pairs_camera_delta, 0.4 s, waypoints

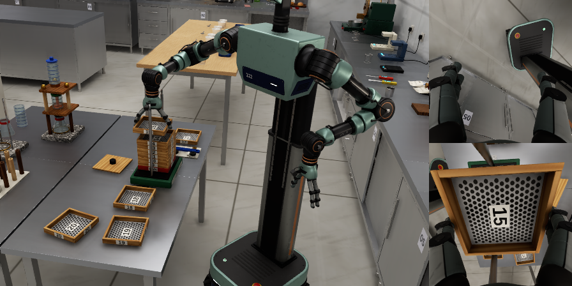R -293 -85 1951, -5 89 45, -99 -12 12, 126, tips 0 -84 140, 12 80 142, -12 81 142. L 362 207 1667, -4 89 45, -43 -43 80, 126, tips 0 75 145, 12 -74 147, -12 -74 147. Base. Camera 1085, 4 -89 -45

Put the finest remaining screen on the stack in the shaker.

R: position x=+22 y=+12 z=+3 rotation rx=+0.0 ry=+0.0 rz=-0.1 thumb thumb_x=+0 thumb_y=+29 thumb_z=+10 index index_x=+0 index_y=-25 index_z=+8 middle middle_x=+0 middle_y=-24 middle_z=+8 | L: position x=+0 y=+0 z=+0 | base forward=+0 left=+0 turn_left=+0.0
